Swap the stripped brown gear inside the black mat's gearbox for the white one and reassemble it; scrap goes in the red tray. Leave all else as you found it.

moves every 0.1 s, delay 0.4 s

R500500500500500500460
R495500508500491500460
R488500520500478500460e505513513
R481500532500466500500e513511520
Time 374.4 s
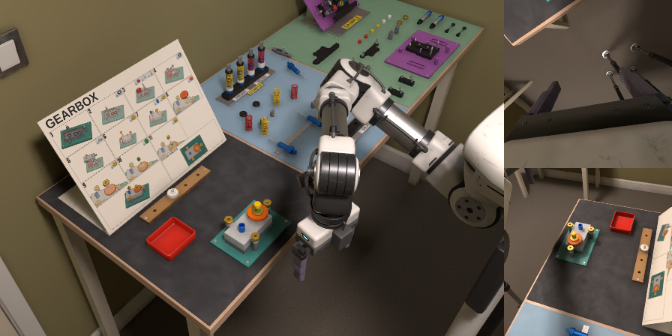C545 R535704393500600500577500563110e553664479

R477500539500459500460e514516522
R475501542500455500460e513520521
R475502542500453500462e515514519
R475502542500453500500e518504517
R475502543500453500500e518500515
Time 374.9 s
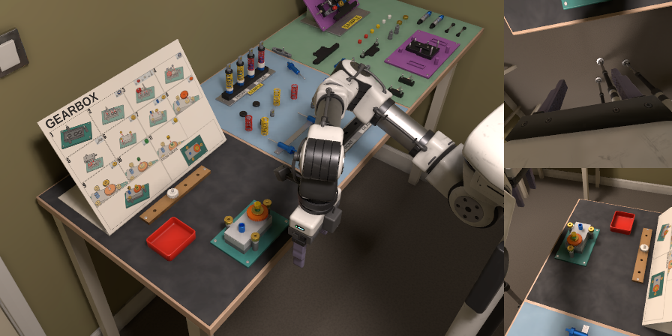C545 R528704403500600500549500587075e555668484

R475503542500453500500e518496513
R475506542500453501500e518493511
R477508539501457501500e514497509
R482512530501471501500e509499506
R488513520500484500500e507498504
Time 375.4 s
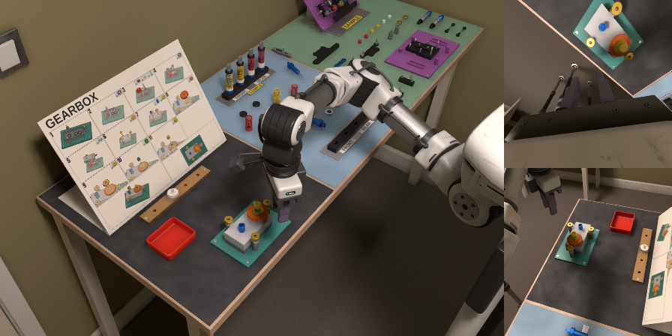C545 R514705425501600499466501594030e563674495

R494508510e505497502
hold
R500500499501500501500
hold
hold
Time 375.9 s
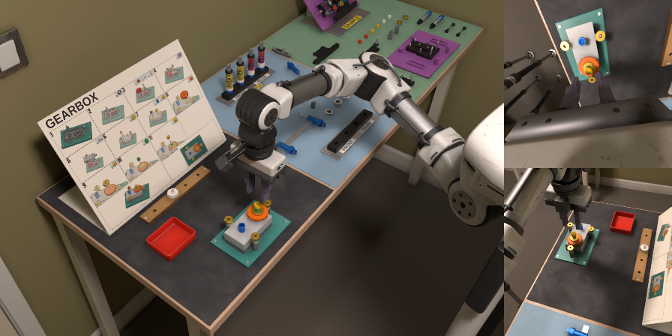C545 R505711441502600499422502562030e570673499

hold
hold
R501506499500500500495
R501512499
R501517499
R500518500
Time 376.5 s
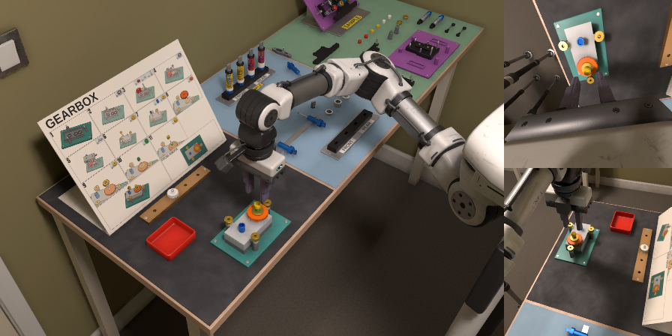C545 R504711441501600500422500562030e570672499

R500514500
R500509500
R500505500
hold
hold
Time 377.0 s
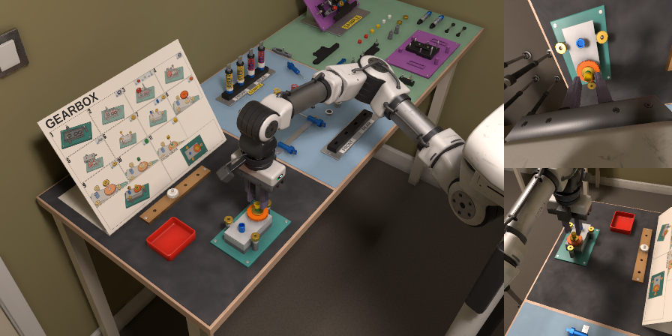C545 R505718441501600500422500562025e570676500

hold
hold
R500500500500500500475
hold
hold
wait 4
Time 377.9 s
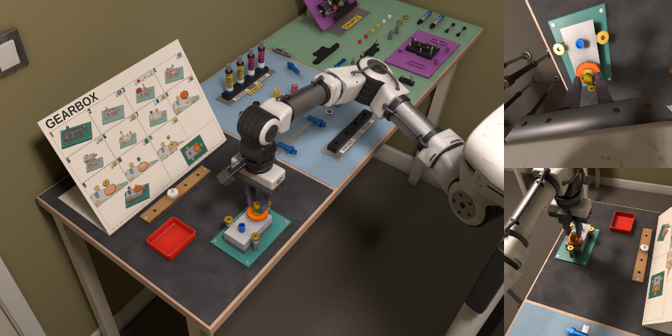C545 R505720441501600500422500562025e570677500

hold
R500494500
R500488500
R498484501e501489498
R495488505
R487501514
R480515522
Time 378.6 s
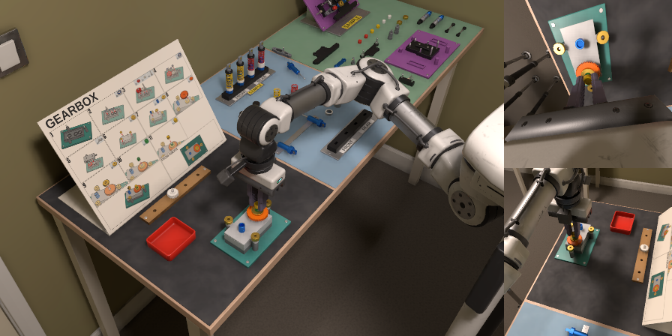C545 R505719441501600500422501562014e570677500

R476526526
R475531526e496515501
R477535524
R481537520
R489532512
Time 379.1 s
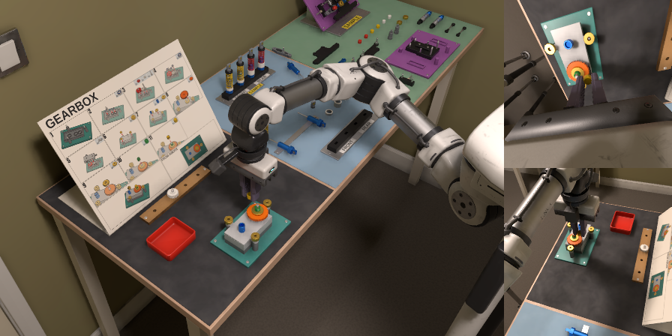C545 R500718446501600500422501562014e569676500

R495522505
R499512501
R500505500
hold
hold
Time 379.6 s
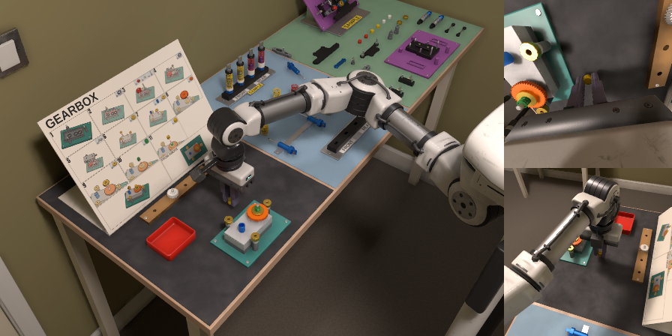C545 R489735457501600500422501562014e567686500

hold
R500500500501499500512
hold
R500500500500500500500
hold
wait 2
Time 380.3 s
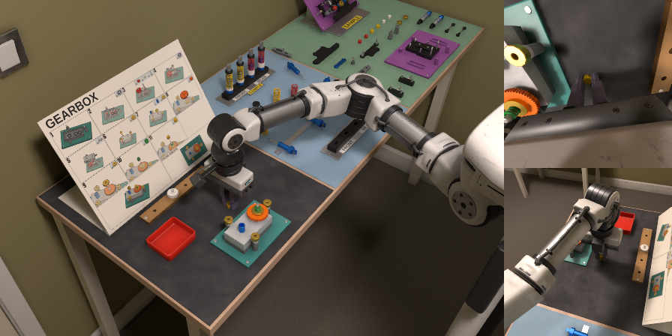C545 R488738457500600501421500562014e567688500

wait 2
R500486500500500500531e501489499
R501471499
R504460495
R509457490
R516462482e505480499
R524472475e508482501
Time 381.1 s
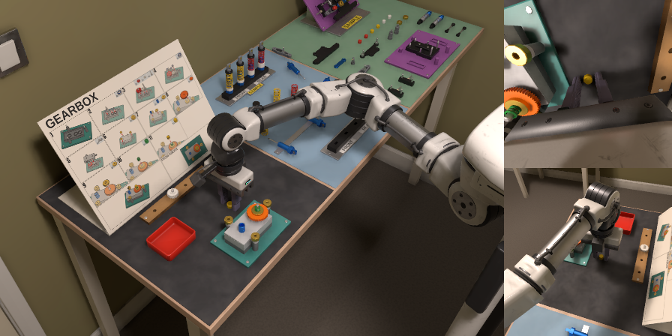C545 R488736457501600500421500562026e567686500

R529488470e507490502
R529503470e506497503
R520515479e504505504
R511522489
R504522496
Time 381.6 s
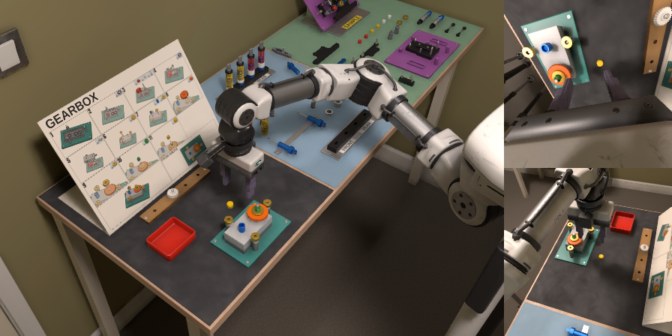C545 R495717450500600501421500562057e569676499

R501517499
R500509500
hold
hold
hold
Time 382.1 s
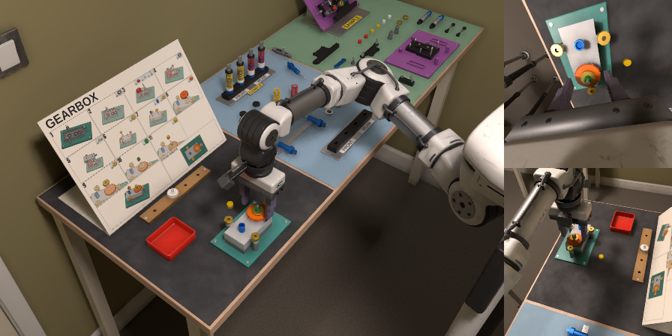C545 R505724441500600501421500562057e570678501

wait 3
R500501500
R499502500500500500473
hold
R500500500
hold
hold
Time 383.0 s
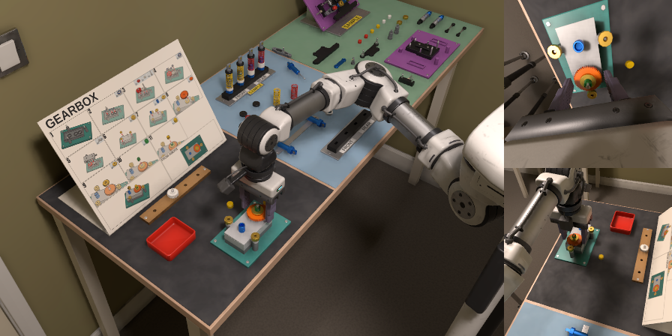C545 R505726441501600500421500562057e570680501

hold
hold
hold
R500492500
R500482500
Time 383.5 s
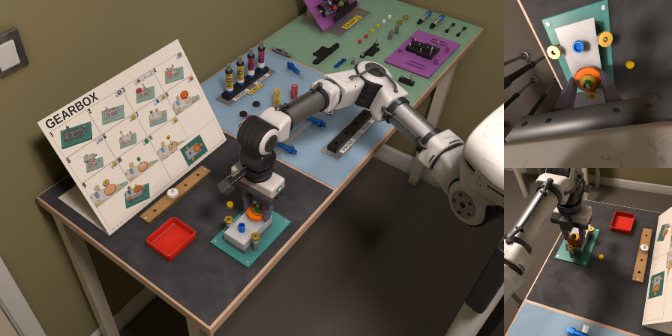C545 R505726441501600500421500562042e570680501

R500472500
R501469502e502483497
R503479510e509487502
R507494521
R509511531e525500514
R511523536e531499516
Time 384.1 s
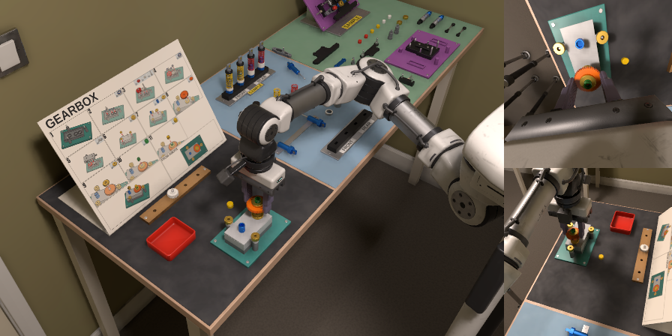C545 R505718441500600500421500562042e570677500

R512530536e530507516
R511533534e526517515
R509535531e523520513
R508535525e519518510
R505528515
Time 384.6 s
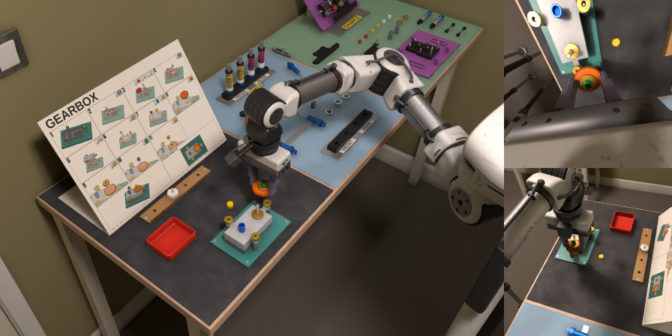C545 R509720455501600500421500562042e580674505

R501518506
R500509501
R500504500
hold
R500501500
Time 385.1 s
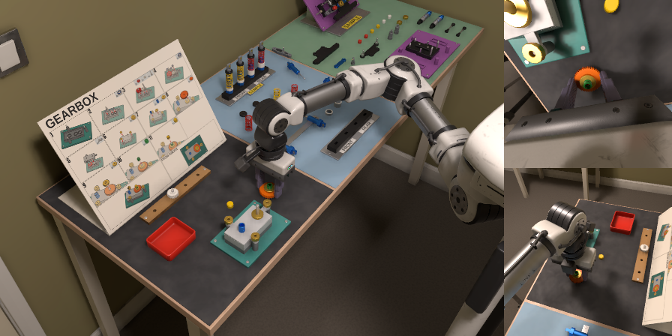C545 R512737468501600500421500562042e591683512

hold
hold
R500501500500500500514
hold
hold
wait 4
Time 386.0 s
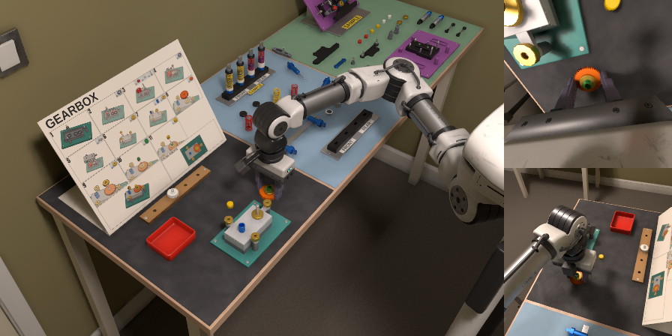C545 R512739468501600500421500562043e591684512

hold
R500487499500500500481
R499472496
R496463488e492479494
R493464478e484478490
R490474465e476482487
R487487457e470489485
